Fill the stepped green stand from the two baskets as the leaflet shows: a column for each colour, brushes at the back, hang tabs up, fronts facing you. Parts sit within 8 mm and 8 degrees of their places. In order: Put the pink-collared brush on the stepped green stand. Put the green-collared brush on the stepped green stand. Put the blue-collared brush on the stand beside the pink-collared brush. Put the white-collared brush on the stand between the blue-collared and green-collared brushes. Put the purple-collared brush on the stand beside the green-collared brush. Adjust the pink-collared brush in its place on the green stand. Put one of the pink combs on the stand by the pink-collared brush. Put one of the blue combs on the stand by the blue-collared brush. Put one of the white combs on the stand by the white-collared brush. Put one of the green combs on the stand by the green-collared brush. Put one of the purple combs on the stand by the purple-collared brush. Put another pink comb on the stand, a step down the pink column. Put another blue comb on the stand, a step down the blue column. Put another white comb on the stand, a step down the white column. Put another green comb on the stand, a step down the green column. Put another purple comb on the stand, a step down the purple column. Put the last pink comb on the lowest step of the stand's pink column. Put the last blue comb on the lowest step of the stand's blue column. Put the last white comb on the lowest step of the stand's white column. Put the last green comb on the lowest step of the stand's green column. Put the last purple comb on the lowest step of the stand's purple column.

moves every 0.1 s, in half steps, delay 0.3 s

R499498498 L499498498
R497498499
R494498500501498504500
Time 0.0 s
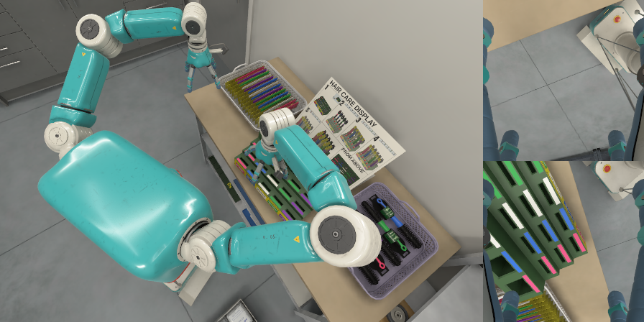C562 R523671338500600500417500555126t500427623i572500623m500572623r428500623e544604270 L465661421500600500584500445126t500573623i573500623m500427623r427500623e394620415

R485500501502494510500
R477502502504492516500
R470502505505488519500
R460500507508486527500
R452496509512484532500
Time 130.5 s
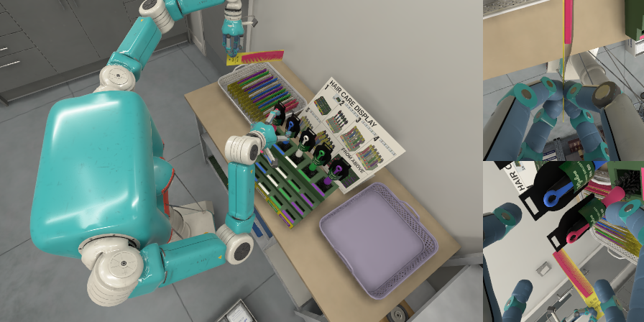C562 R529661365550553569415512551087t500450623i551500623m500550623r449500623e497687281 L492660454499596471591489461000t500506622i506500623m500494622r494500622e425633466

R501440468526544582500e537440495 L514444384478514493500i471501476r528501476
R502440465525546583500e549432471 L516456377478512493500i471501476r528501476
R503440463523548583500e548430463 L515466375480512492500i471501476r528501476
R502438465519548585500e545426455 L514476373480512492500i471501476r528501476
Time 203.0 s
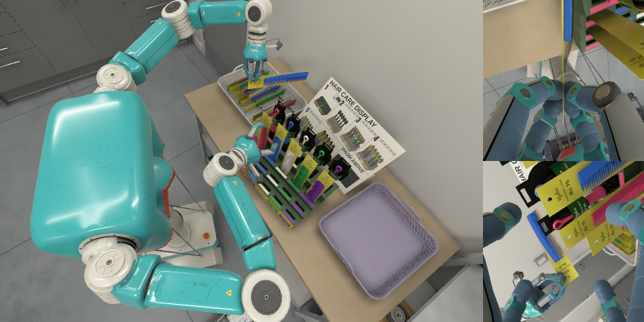C562 R518660352553547571416520550088t500450623i551500623m500551623r450500623e513640246 L512657420500595469591487460000t500506622i506500622m500494622r494500623e446629455

R519428471527540584500 L483448393473518491500
R517428472525542583500 L483466387473516491500
R517430472520542582500 L483478385474514488500
R517428472516544584500 L483490391475514490500
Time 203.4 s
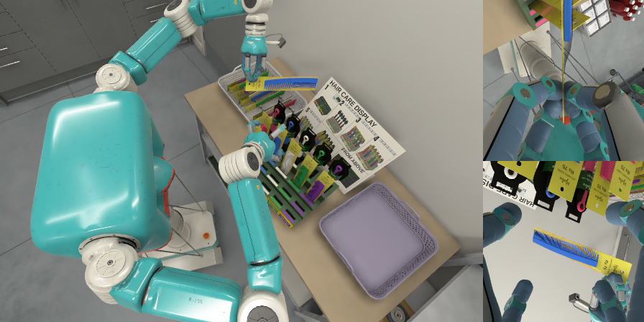C562 R523645346539557572440456567088t500450623i551500623m500551623r450500623e512638240 L509641399500588452583474451000t500506622i506500622m500494622r494500623e450626452

R519430476514546584500 L483496404479512491500
R520442486512548583500 L485498426484508491500e517510487
R517462500508546578500 L490496450489506493500e510506492
R512498527503536561500 L493498477492504496500e505504496
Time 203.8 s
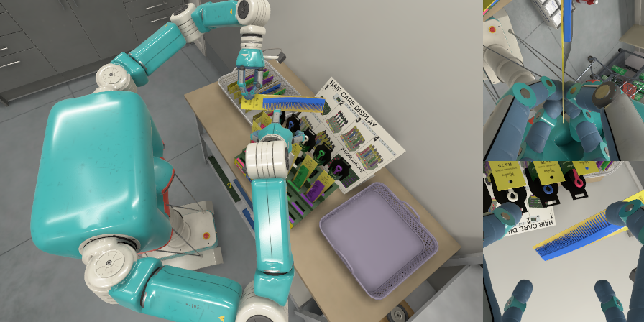C562 R527630340523565572502426567088t500450623i551500623m500551623r450500623e512633240 L506636375499577437575458448000t500506622i506500622m500494622r494500623e456628447

R510532550502524540500 L497498493e502506499
R504540552501514521500 Le500500500
R501534538500508511500
R499518520
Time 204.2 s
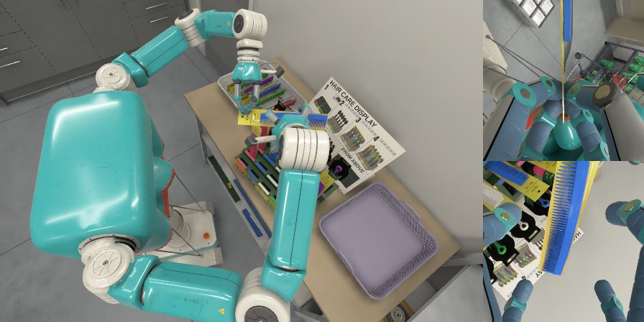C562 R531623340508569571561440551088t500450623i551500623m500551623r450500623e512629246 L504636363499572430570451449000t500506622i506500622m500494622r494500623e459630445

hold
hold
hold
R500508511501500502500
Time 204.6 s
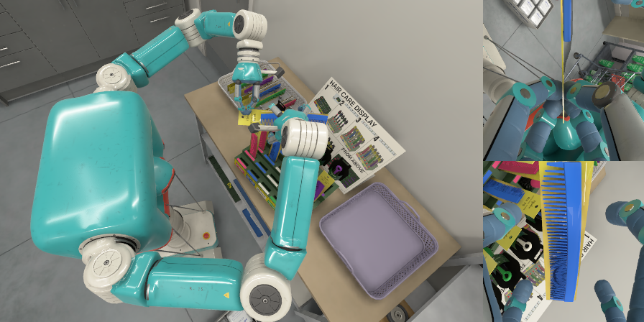C562 R532630349506570571571447546088t500450623i551500623m500551623r450500623e513632252 L504636363499571430570450449000t500506622i506500622m500494622r494500623e459630445

R500518522500502504500
R500524528
R502522527499502503500
R500520523
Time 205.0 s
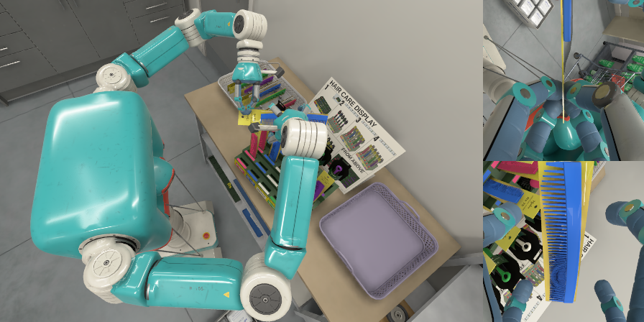C562 R532631350505570571571447546088t500450623i551500623m500551623r450500623e513633253 L504636363500571430570450449000t500506622i506500622m500494622r494500623e459630445

R498516518t500506500i496500500m500496500r504500500 Li472501478m501528478r529501476
R497508510i495500500m500495500r505500500
R497502503m500495500r505500500
Rt500505500i495500500m500495500r505500500
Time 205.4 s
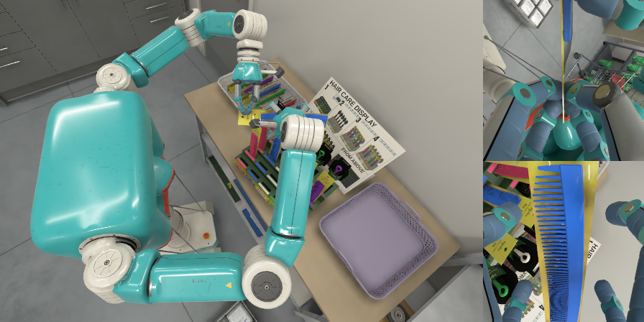C562 R532637356504571571573450546088t500450623i551500623m500551623r450500623e514635257 L504636363499571430570450449000t500506622i506500622m500494622r494500623e459630445

Rt500505500i495500500m500495500r505500500
Ri495500500m500495500r505500500
Rt500505500i495500500m500495500r505500500
Rt500501500i495500500m500495500r505500500
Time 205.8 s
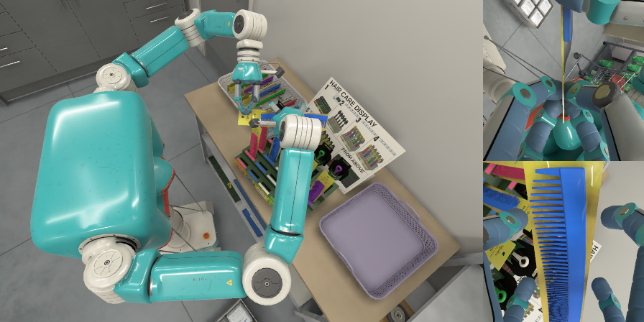C562 R532638357505571571573450546076t500456623i546500623m500546623r455500623e514636258 L504636363499571430570450449000t500506622i506500622m500494622r494500623e459630445

Rt500499500i499500500m500499500r505500500 Lt500485490i478501484m501522484r523501482
Rt500505499i493500499m500493499r507500499 L498496501t500495497i492500496m500508496r509500495
Rt500515497i480500495m500480495r519500495 Lt500501500i501500500m500499500r499500500
Rt500524493i468500489m500468489r531500489 L499496503t500502500i502500500m500498500r498500500
R499496496t500524493i466500488m500466488r533500488 L498492505t500503499i503500499m500497499r497500499
R497500475500498496500 L496478518t500503499i504500499m500497499r497500499
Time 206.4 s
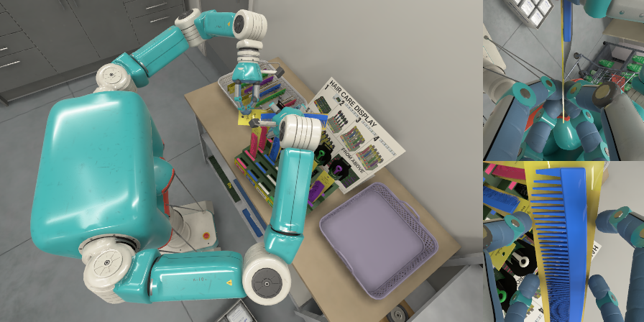C562 R532638357505571571573450546069t500459623i542500623m500542623r460500623e514636258 L504636363499571430570450449000t500506622i507500623m500493623r494500623e459630445

R494508455500494489500m500468489e500506453 L499468537503498501500t500506500i506500500m500494500r494500500
R490520461499476464500 L505490560508496504500i505500501r494500500
R487532481497460435500 L511522575515492507500t500503501i503500501r496500501
R485540499494450415500 L519558585521488509500
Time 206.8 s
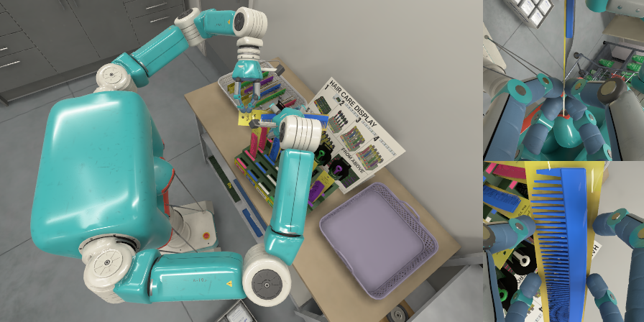C562 R532639355505571571572449546063t500462623i539500623m500539622r462500622e514636256 L504634365499571430570450449006t500510622i510500622m500490622r490500623e458629446

R484542504489446408500 L522584581523486511500
R482542504484446406500 L522594577523486511500
R483542506482448406500 L522596575525486510500
R482544509478450406500 L521596578525484510500
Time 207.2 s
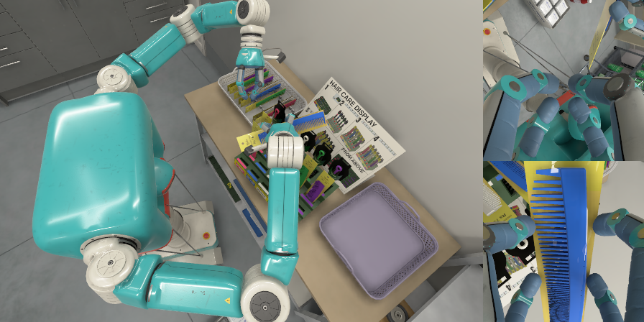C562 R531645350517568572531428561063t500462623i539500623m500539622r462500622e513640247 L507638381500578437575459449016t500515623i514500623m500485623r485500623e454630449

R483544506473452405500 L521596578524484508500
R485544506469454405500e500492496 L522594577526484507500e491516510
R485542506467458406500 L522594577526482505500
R483542506462460405500 L522596577526482505500
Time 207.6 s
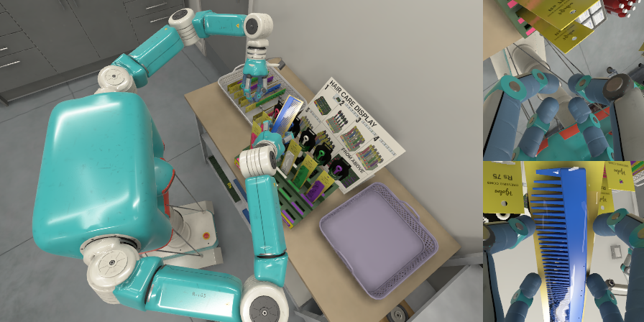C562 R528655352534560572456443569063t500462623i539500623m500539622r462500622e513643244 L512660398499588452584474452016t500515623i514500623m500485623r485500623e451635453

R483546506459464407500 L521598578524482506500
R484542508457468407500 L524594576525482504500
R486542507452470407500 L522596575525482504500
R486542507450474406500 L522594575524482502500
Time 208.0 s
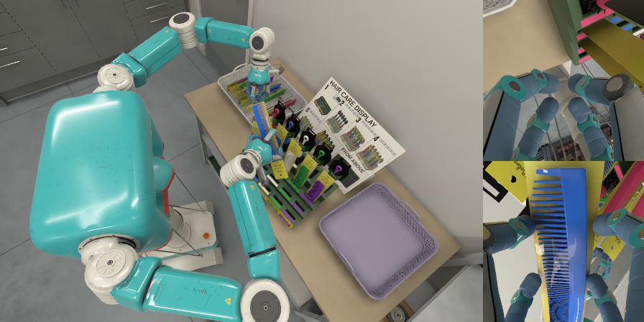C562 R525665353550549572416508553063t500462623i539500623m500539622r462500622e513642244 L518681415500595469590487459016t500515623i514500623m500485623r485500623e450640454

R485542506449478408500 L522594575524482502500
R484542508445482410500 L519592563522484500500
R486542509441484411500 L514588548519486499500
R494542513442488415500e490484587 L506570528515492499500
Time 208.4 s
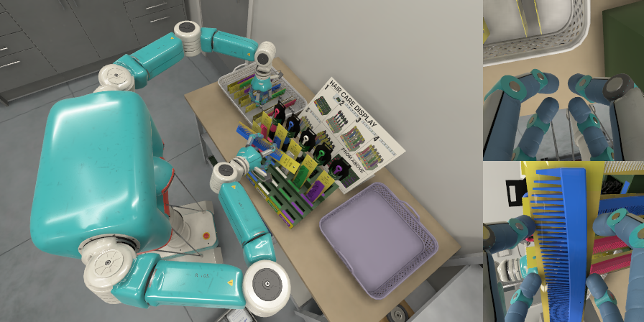C562 R523675355563534569438576518063t500462623i539500623m500539622r462500622e514640252 L523703432500599486596496471016t500515623i514500623m500485623r485500623e452646453

R506538517447494422500e486484588 L499550509508496499500
R519530523453498432500 L498524501
R528524528460500444500 L499504498
R529520526468500461500
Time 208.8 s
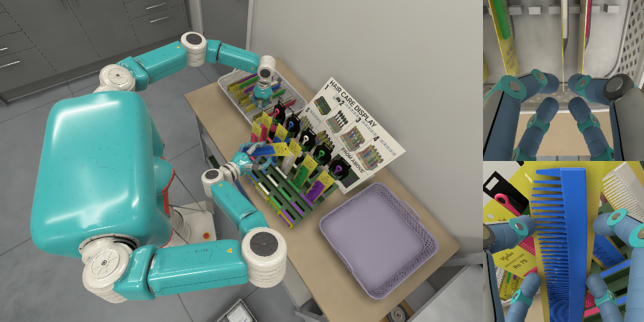C562 R520684357572518566499597474063t500462623i539500623m500539622r462500622e513637268 L526721443500600499598500480016t500515623i514500623m500485623r485500623e456654449

R525510521477500472500
R512504510488502485500
hold
R497498499500500500500
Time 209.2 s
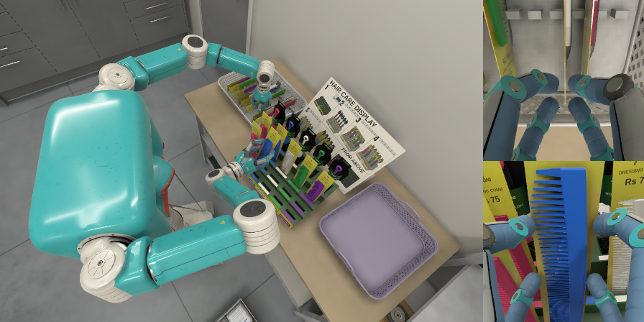C562 R526690362577506564537576447062t500462623i539500623m500539622r462500622e510636282 L526725444500600500598500480016t500515623i514500623m500485623r485500623e456656448

hold
hold
R497500497 L497502499
R496504495 L497506497
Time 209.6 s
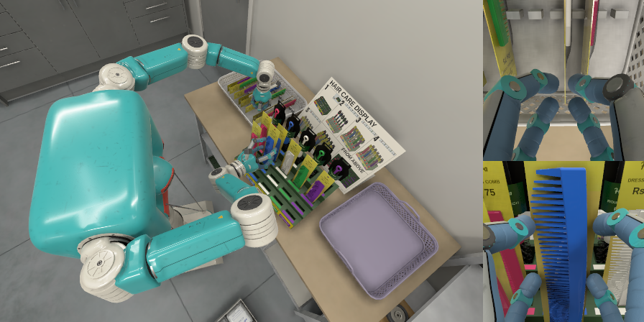C562 R528691364578504563542571443063t500462623i539500623m500539622r462500622e509636285 L526725444500600500598500480016t500515623i514500623m500485623r485500623e456656448

R496506495 L496508495
R497506497 L496508495
R497506499 L495508498
R497506499 L495508498
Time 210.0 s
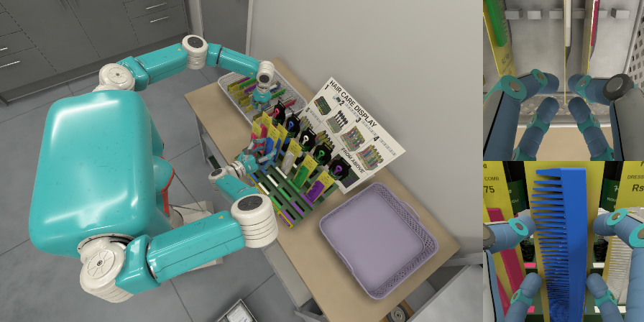C562 R528692363577505563542571443063t500462623i539500623m500539622r462500622e509637285 L526726443500600500598500480016t500515623i514500623m500485623r485500623e456656448

R497508499 L497508497
R497508499 L496508495
R499506498 L495508498
R500506500 L495506498
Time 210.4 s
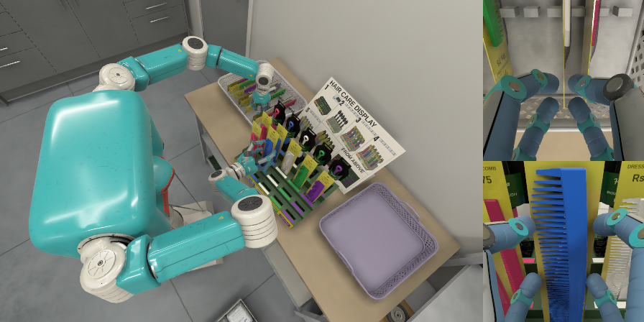C562 R528694363577505563542571443063t500462623i539500623m500539622r462500622e509638285 L526728443500600500598500480016t500515623i514500623m500485623r485500623e456657448

R497508499 L495506498
R497508499t500523492i468499488r531499488 L497506497
R497508499i468499488r531499488 L497506497
R497508499i468499488r531499488 L497506497
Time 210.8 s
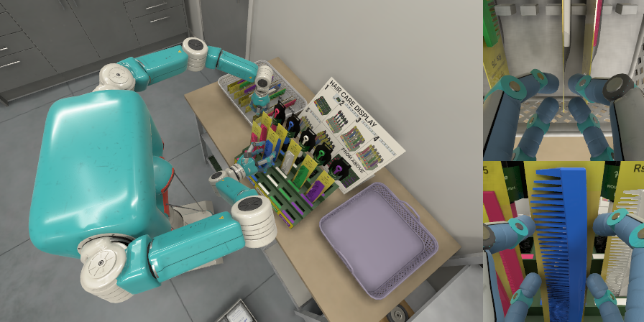C562 R528696363577504563542571443062t500462623i539500623m500539622r462500622e509640285 L525731442500600501598500480016t500515623i514500623m500485623r485500623e455658448

R497506499i468499488r531499488 L495506498
R498506501i468499488r531499488 L495506498
R498508501i468499488r531499488 L495506498
R497508499i468499488r531499488 L495506498
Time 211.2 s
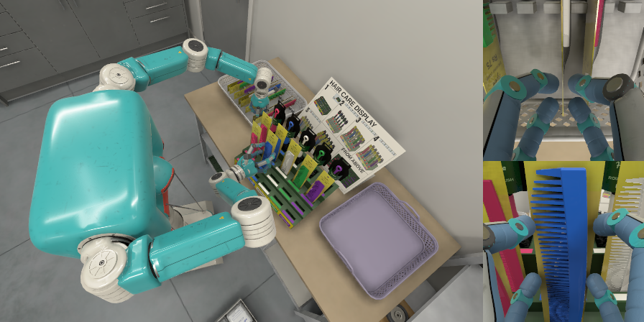C562 R528698363578504563542571443062t500463622i539500623m500539622r462500622e509642285 L525733442500600500598500480016t500515623i514500623m500485623r485500623e455659448

Ri468499488r531499488 L497506497
Ri468499488r531499488 L497506497
Ri468499488r531499488
Ri468499488r531499488 L497496499
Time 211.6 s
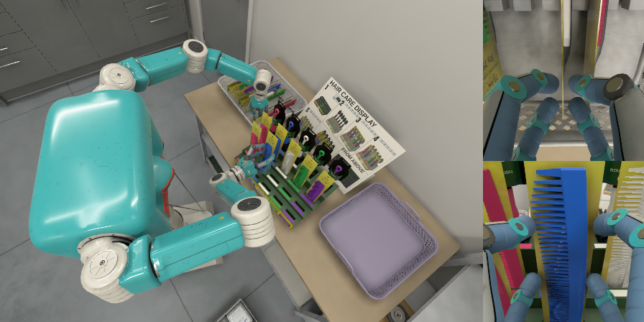C562 R528700363577504563542571443062t500463622i539500623m500539622r462500622e509644286 L524735441500600500598500480016t500515623i514500623m500485623r485500623e455660448

Ri468499488r531499488 L498496501
Ri468499488r531499488
Ri468499488r531499488
Ri468499488r531499488
Ri468499488r531499488
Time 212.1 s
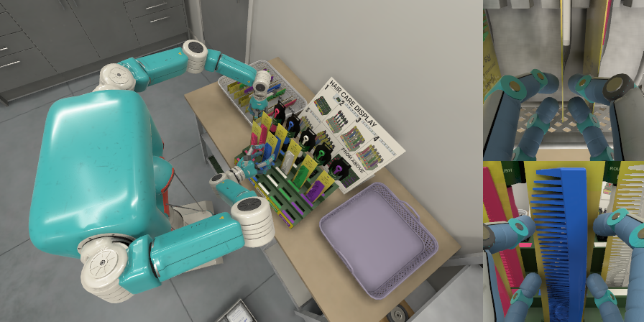C562 R528701363577504563542571443062t500463622i539500623m500539622r462500622e509644286 L524735441500600500598500480016t500515623i514500623m500485623r485500623e455661448

Ri468499488m501468489r531499488 Lt500499500i499500500r501500500
R497506499i468499488m501468489r531499488 L500498500t500495500i495500500m500505500r505500500
R498520501i468499488m501468489r531499488
R498524501i468499488m501468489r531499488 Lt500495500i495500500r505500500
R497520499t500521493i469499489m501470490r530499489 L500496500t500495500i495500500m500505500r506500500
R497512499t500511498i484499497m500485497r515499497 Lt500495500i495500500m500505500r506500500
R497506499t500499500i500500501m500500501r500500501 Lt500499500i499500500m500505500r506500500
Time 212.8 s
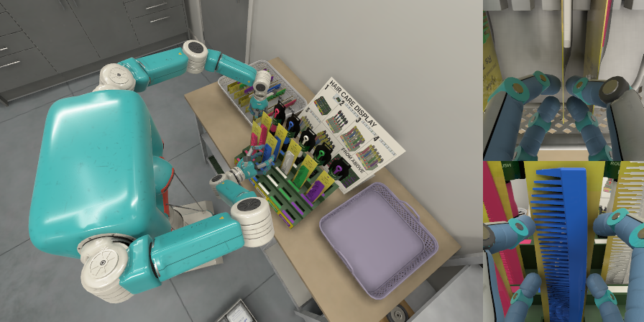C562 R528703363578504563542571443062t500463622i539500623m500539622r462500622e508646286 L524736441500600500598500480010t500511623i511500623m500488623r488500623e455661448

Rt500498500i501500500m500501500r499500500 Lt500498499i496500498m500503499r504500498
Rt500498500i502500500m500502500r498500500 Lt500489493i484500490m500515490r516500489
Rt500497499i503500499m500503499r497500499 Lt500481487i473500480m500525481r526500479
Rt500492500i508500500m500508500r492500500 Lt500478483i469500474m500529475r531500473
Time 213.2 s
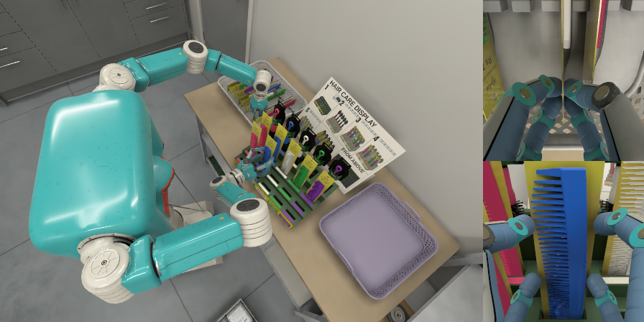C562 R528706363577504563542571443065t500461623i540500623m500540623r461500623e508649287 L524735441500600500598500480004t500508624i509500624m500491624r492500625e455661447

R486496490t500491500i509500500m500509500r491500500 L497482499t500479485i471500476m500528477r530500475
R469496475t500498501i501500500m500501500r498500500 L497460499m500527478r529500476
R458480462508500510500t500496500i504500500m500504500r495500500 L498436501t500480486
R456452457521498526500t500497500r497500500 L498418501
